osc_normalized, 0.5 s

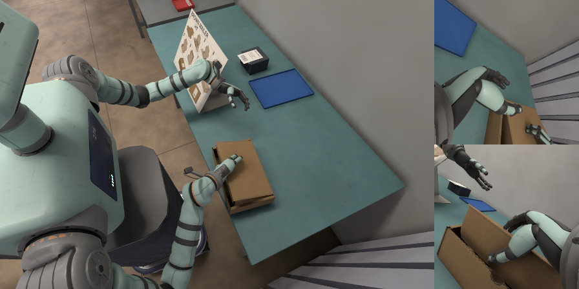R 408 2 891, 36 42 -83, 88 16 46, 60, tips 15 0 104, 18 70 105, 3 74 105. L 515 171 978, -4 -99 -10, -87 -2 50, 50, tips 13 -8 105, 17 -70 105, 3 -71 105. Base. Camera 277 -294 1589, 14 48 -87, 94 -33 -3

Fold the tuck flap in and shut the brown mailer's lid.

[-0.095, -0.034, 0.025, -0.083, 0.090, -0.032, -0.11, 0.000, 0.000, 0.000, 0.000, 0.000, 0.000, 0.000, 0.000, 0.000, 0.002, 0.000, -0.001, 0.000, 0.000, 0.000, -0.22, 0.000, 0.000, 0.000, 0.000, 0.000, 0.000, 0.000, 0.000, 0.000, 0.000, 0.000, 0.000]
